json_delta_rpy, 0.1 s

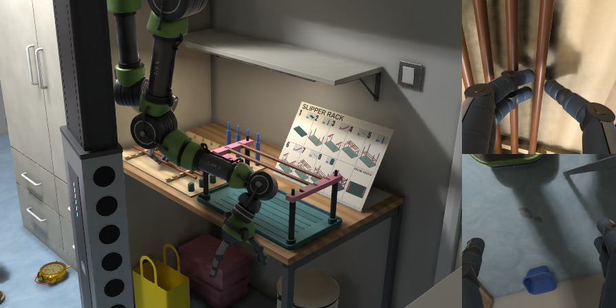R 152 -407 80, 0 0 -100, 100 0 0, 126, tips 0 -75 146, 12 74 147, -12 74 147. L 266 463 34, 17 5 -98, -95 -25 -18, 12, tips 0 15 145, 12 -14 147, -12 -15 146. Base. Camera -502 -1652 1007, 42 82 -39, 89 -45 0

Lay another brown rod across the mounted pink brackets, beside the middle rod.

{"left": {"grip": 0.00, "index": {"index_x": 0.0, "index_y": 1.4, "index_z": -0.1}}}
